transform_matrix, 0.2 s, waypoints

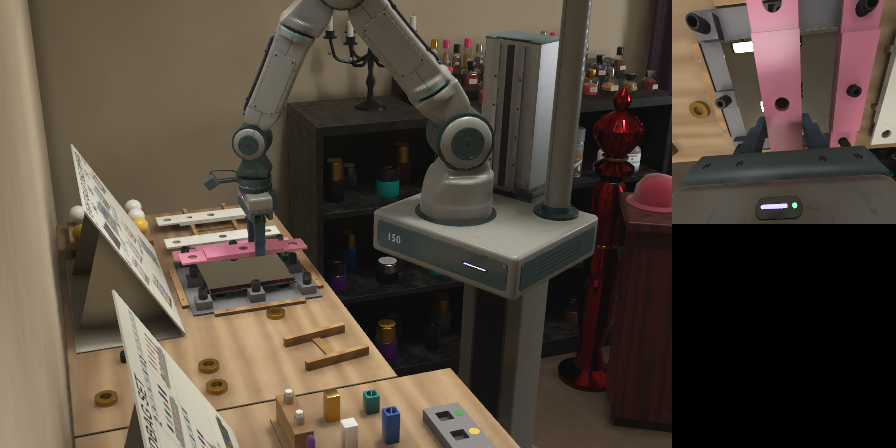R 355 -282 80, 0 0 -100, -45 -89 0, 49. Base. Camera 1373 959 760, -66 -65 -37, -70 71 0
matrix: 0.894 -0.447 -0.003 0.355 -0.447 -0.894 -0.002 -0.282 -0.002 0.004 -1.000 0.080; gripper: 0.049
base: 0.000 0.000 0.000

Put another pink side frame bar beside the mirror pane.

matrix: 0.895 -0.447 -0.002 0.382 -0.447 -0.895 0.000 -0.226 -0.002 0.000 -1.000 0.079; gripper: 0.039
